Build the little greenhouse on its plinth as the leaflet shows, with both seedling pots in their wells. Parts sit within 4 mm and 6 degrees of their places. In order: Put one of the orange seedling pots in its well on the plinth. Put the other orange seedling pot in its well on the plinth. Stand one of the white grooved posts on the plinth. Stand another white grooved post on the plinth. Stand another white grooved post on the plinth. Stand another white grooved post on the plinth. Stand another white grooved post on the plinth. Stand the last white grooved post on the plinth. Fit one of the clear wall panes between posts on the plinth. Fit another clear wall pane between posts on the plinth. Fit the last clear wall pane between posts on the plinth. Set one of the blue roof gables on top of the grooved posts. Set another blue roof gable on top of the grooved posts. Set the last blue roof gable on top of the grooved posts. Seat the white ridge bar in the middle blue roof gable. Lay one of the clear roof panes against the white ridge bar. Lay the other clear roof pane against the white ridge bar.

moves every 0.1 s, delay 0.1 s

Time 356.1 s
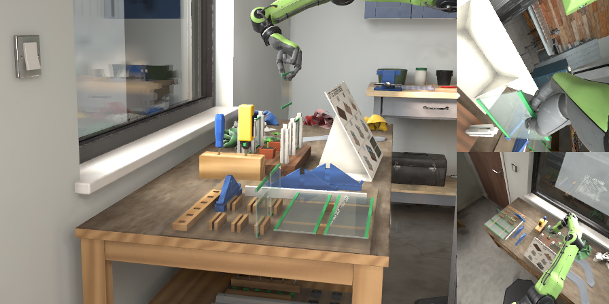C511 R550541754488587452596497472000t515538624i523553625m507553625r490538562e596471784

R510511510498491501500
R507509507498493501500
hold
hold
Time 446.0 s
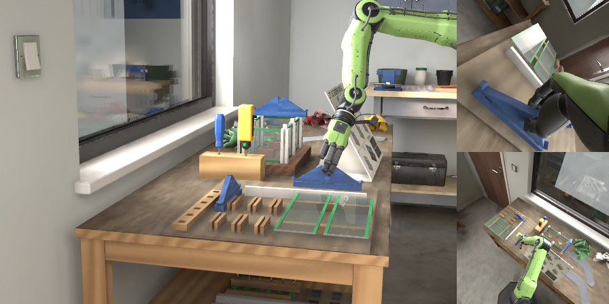C511 R574601685467594509474500403010t515534624i524559625m506559625r490540563e609496745

hold
Rr500500497
Rr500499500
hold
hold
Rr500499501
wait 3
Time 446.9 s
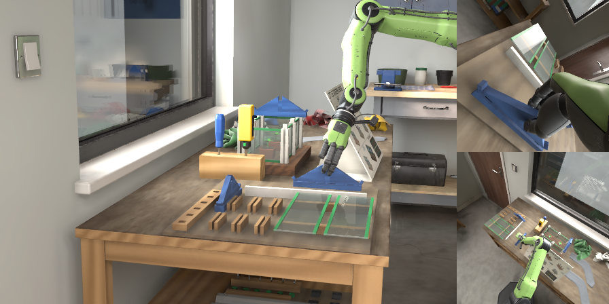C511 R574601685467594509474500403010t515534624i524559625m507559625r490538561e609496745

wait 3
R500499499
R500496499e500496499
R501490500e500491500
R501485500e500485500
R501481501e500482501
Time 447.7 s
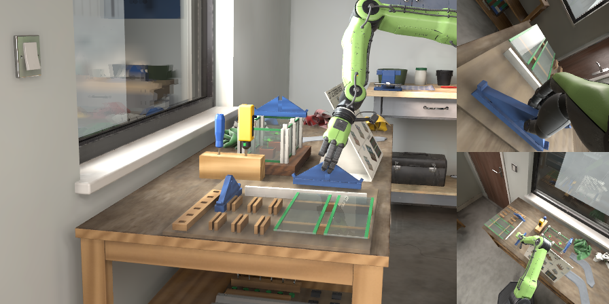C511 R574598684467594508474500403010t515534624i524559625m507559625r490538561e609493745

R500477501e500480503
R500473500e500479506
R501471500e500479506
R501474501e500478503
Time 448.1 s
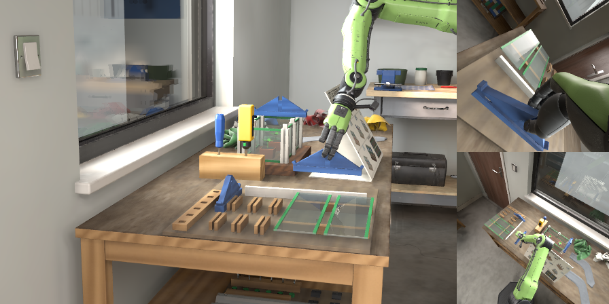C511 R574588684467594507475498403010t515534624i524559625m507559625r490538561e609486746

R501474501e500478501
R501475500e500478499
R501474501e500478501
R500474501e500478501
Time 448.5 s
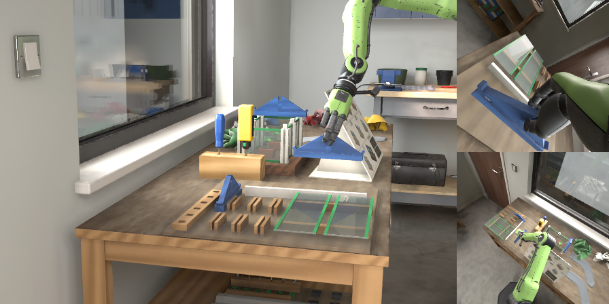C511 R574577684466594507475498403010t515534624i524559625m507559625r490538561e609473747

R501475501e500478500
R501475501e500478499
R501475501e500478500
R501475501e500478499
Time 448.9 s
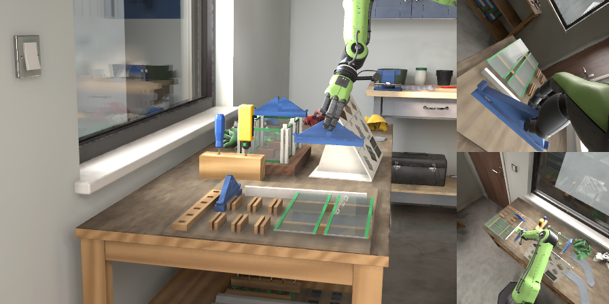C511 R574567684466594507475498403010t515534624i524559625m507559625r490538561e609463747

R501474501e500478500
R501475501e500478500
R501475501e500478500
R501475501e500478500
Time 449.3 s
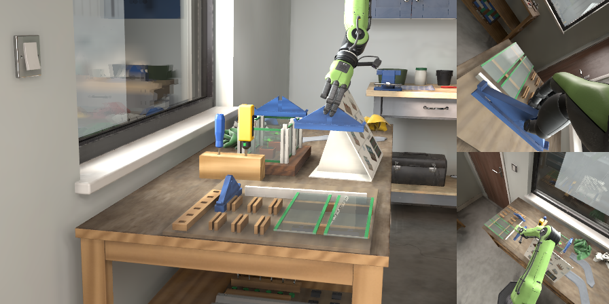C511 R574557684466594507475498403010t515534624i524559625m507559625r490538561e609453747

R501476501e500478499
R501475501e500478500
R500475501e500478500
R500476501e500477499
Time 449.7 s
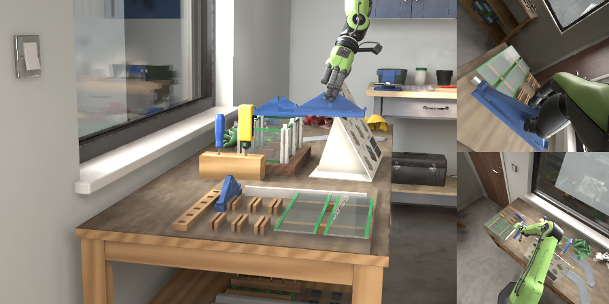C511 R574547684466594507475498403010t515534624i524559625m507559625r490538561e609443747

R501479501e500477495
R501483500e500479493
R501489500e500487495
hold
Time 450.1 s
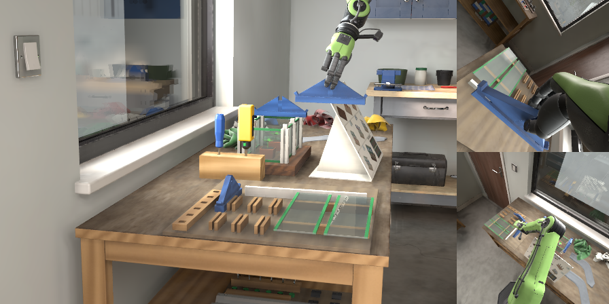C511 R574540685467594508474500403010t515534624i524559625m507559625r490538561e609436746

R500499500
hold
hold
hold
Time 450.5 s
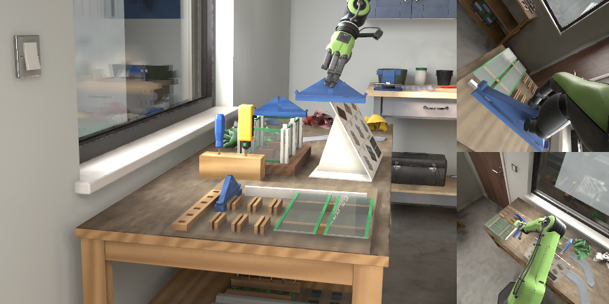C511 R574540685467594508474499403010t515534624i524559625m507559625r490538561e609435746

R492499503500499499500
R482498507500499498500
R474497512500499497500
R470495515500498496500
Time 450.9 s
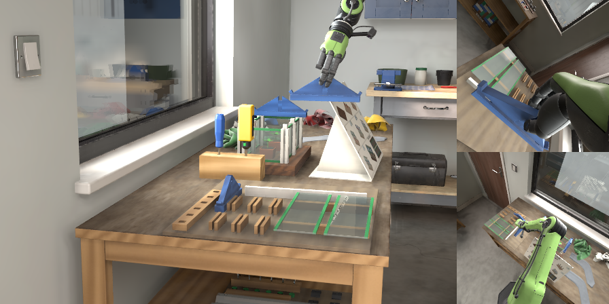C511 R567539687469595508476500403010t515534624i524559625m507559625r490538561e609436748

R470494519499498495500
R472492521499499496500
R474491523499499496500
R475490524499498496500
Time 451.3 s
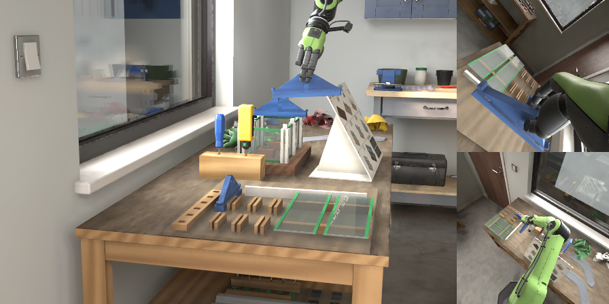C511 R555536696476597506478500402010t515534624i524559625m507559625r490538561e609439753

R477490527499498496500
R479489528499498496500
R482488528499498496500
R485489527499498497500
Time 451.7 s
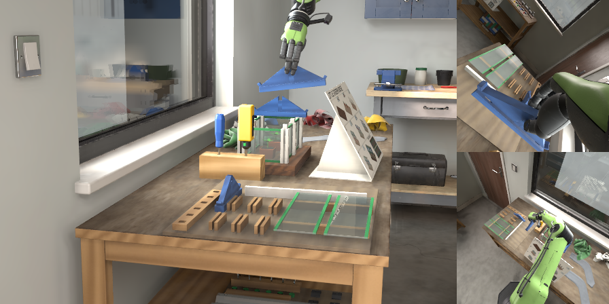C511 R546532708482598503482500402010t515534624i524559625m507559625r490538561e609442758

R490491521499499498500
R494494514499499498500
R498497507
hold
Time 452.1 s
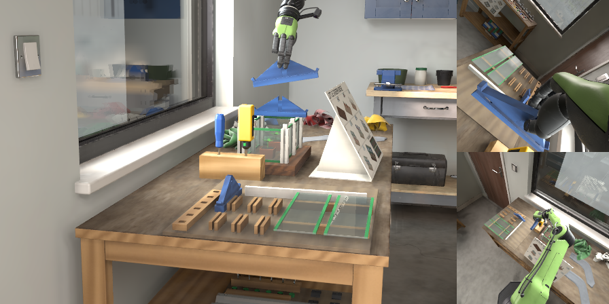C511 R543529715485599501483499401010t515534624i524559625m507559625r490538561e610444760

R500499499
hold
R501499500
hold
B496500500
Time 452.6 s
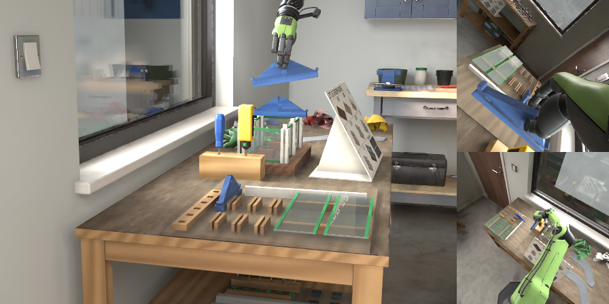C511 R543529715484599501483499401010t515534624i524559625m507559625r490538561e610444760

B483500500
B469500500
B461500501
B465500501
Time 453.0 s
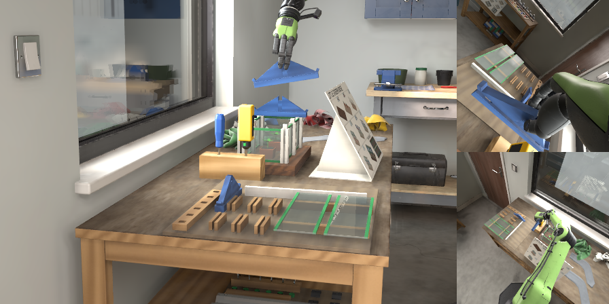C511 R546530722485599502483499401010t515534624i524559625m507559625r490538561e614444770

B478500501
hold
hold
hold
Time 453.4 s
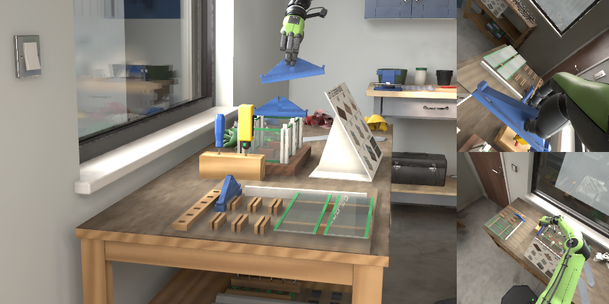C511 R550528733484599501483498401010t515534624i524559625m507559625r490538561e616444776

hold
hold
hold
hold
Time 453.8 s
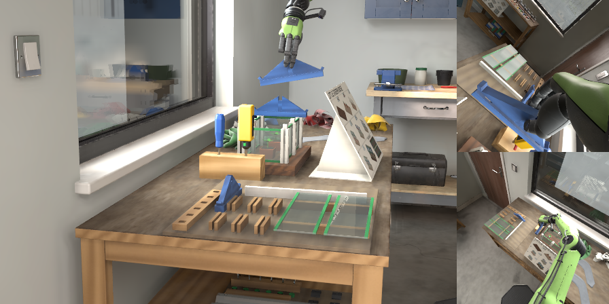C511 R549529730484599501483499401010t515534624i524559625m507559625r490538561e616444775

hold
hold
hold
R497501513500501501500
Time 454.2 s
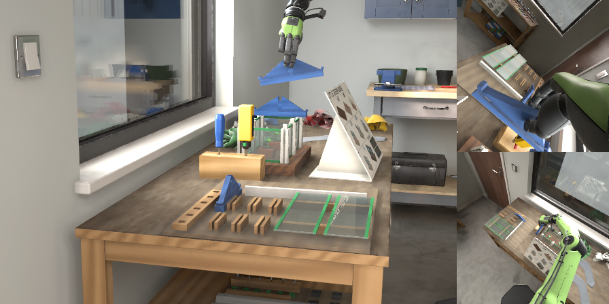C511 R549529730484599502483499401010t515534624i524559625m507559625r490538561e616444775

R492503525500501503500
R488506534500502504500
R486507539501502505500
R488508543502502505500
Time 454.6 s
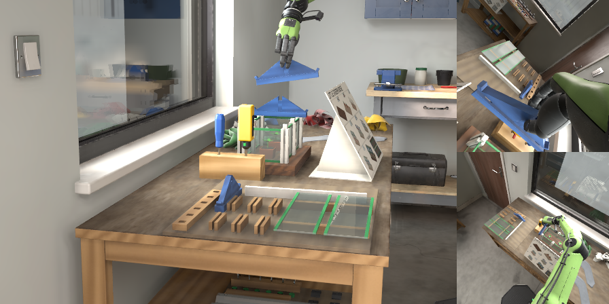C511 R546531739481598502482498402010t515534624i524559625m507559625r490538561e617447779

R490508544502503505500
R493508545502503505500
R495509545502503505500
R496509543503503504500
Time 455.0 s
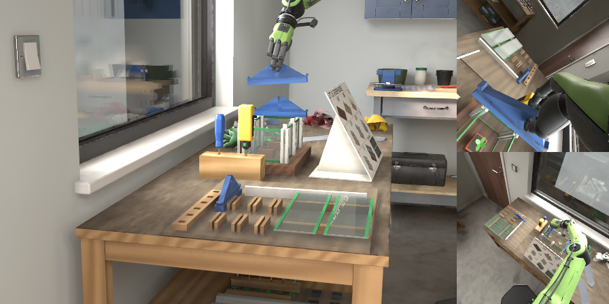C511 R541535760473596505478499403010t515534624i524559625m507559625r490538561e620454788

R497509539503502503500
R499506529502501502500
R500504520502501502500
R501501509
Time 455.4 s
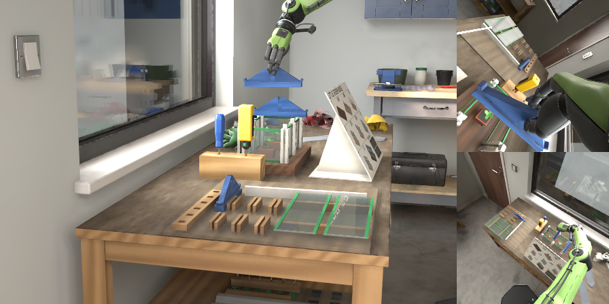C511 R540538774470595509475501403010t515534624i524559625m507559625r490538561e621459792

hold
R501500499
R500500500
hold
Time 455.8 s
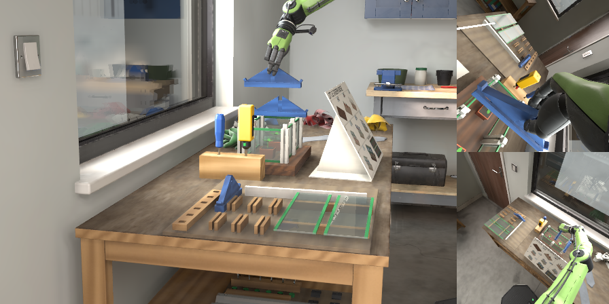C511 R540539777468594510475502403010t515534624i524559625m507559625r490538561e622459792

hold
R500499500
hold
R500499500
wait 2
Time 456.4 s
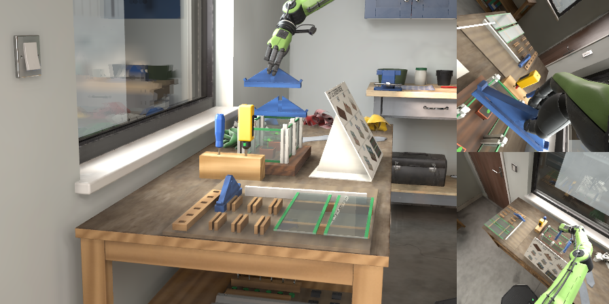C511 R540538777468594510475502403010t515534624i524559625m507559625r490538561e622459792

R500502500e500503500
R500507500e500509500
R500515500e500516500
R500522500e500521501
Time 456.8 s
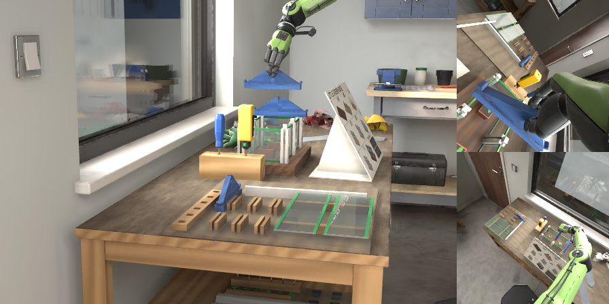C511 R540542777469594510475502403010t515534624i524559625m507559625r490538561e622462792

R500527500e501524502
R500527500e501524501
R499525500e501523501
R499523500e500523500
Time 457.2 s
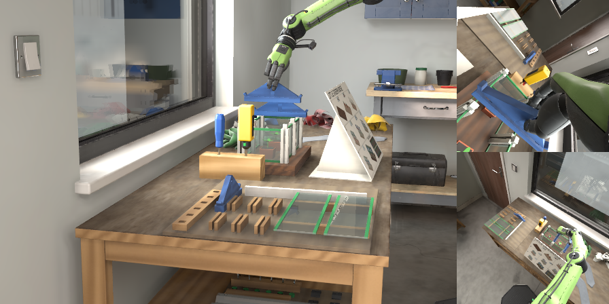C511 R540553777468594510474502403010t515534624i524559625m507559625r490538561e622473793

R499522499e500522500
R499520500e500521499
R499514500e499519498
R499506500
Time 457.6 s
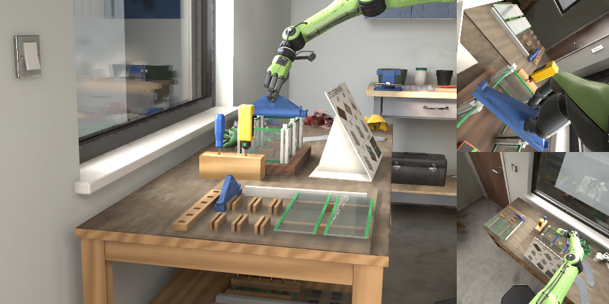C511 R540561777468594510475502403010t515534624i524559625m507559625r490538561e622480793

hold
hold
hold
hold
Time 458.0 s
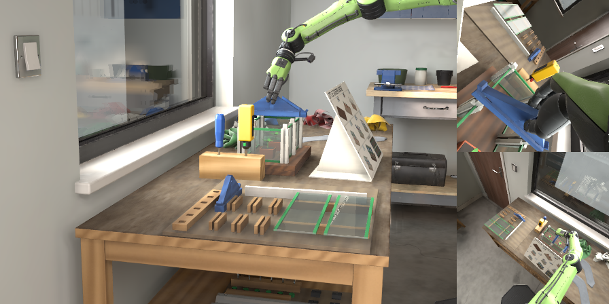C511 R540562777468594510475502403010t515534624i524559625m507559625r490538561e622482792

R501502501499500500500
R502502502
R502501501499500500500
R501500500
